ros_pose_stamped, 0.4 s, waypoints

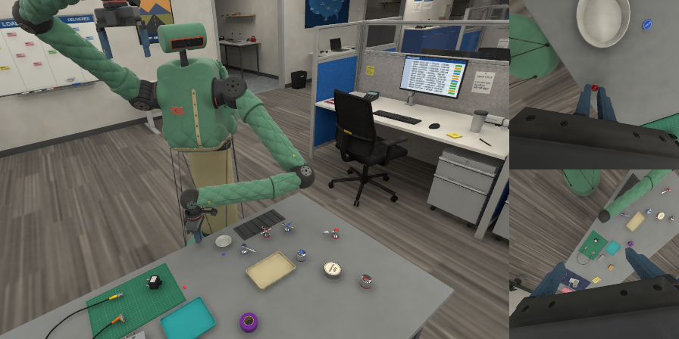R 642 34 804, 0 0 -100, 0 100 0, 110. L 600 119 34, 1 0 -100, 100 0 1, 13. Camera 1520 507 902, -87 -11 -49, -10 99 -6
right_pose: {position: {x: 0.6418, y: 0.0338, z: 0.8044}, orientation: {x: 0.000, y: -1.000, z: 0.001, w: 0.001}}
right_gripper: {position: 0.1100}
left_pose: {position: {x: 0.6005, y: 0.1188, z: 0.0342}, orientation: {x: 0.707, y: 0.708, z: 0.003, w: 0.002}}
left_gripper: {position: 0.0129}

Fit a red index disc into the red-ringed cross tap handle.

right_pose: {position: {x: 0.6411, y: 0.0343, z: 0.8047}, orientation: {x: 0.000, y: -1.000, z: 0.002, w: 0.002}}
left_pose: {position: {x: 0.5827, y: 0.1913, z: 0.0776}, orientation: {x: 0.706, y: 0.708, z: 0.003, w: 0.001}}
left_gripper: {position: 0.0111}
